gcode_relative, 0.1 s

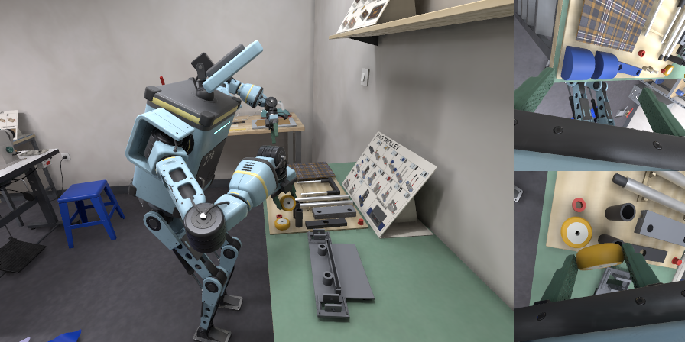R 428 -126 911, 16 32 -94, 68 66 34, 59. L 275 481 958, 20 -55 -81, 29 -76 58, 110. Base. Camera 561 -952 1403, -25 88 -40, 97 25 -7

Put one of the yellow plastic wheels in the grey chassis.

T1 G91 G1 X13.9 Y-7.6 Z-0.6 A2.7 B4.4 C-3.6 S48.7
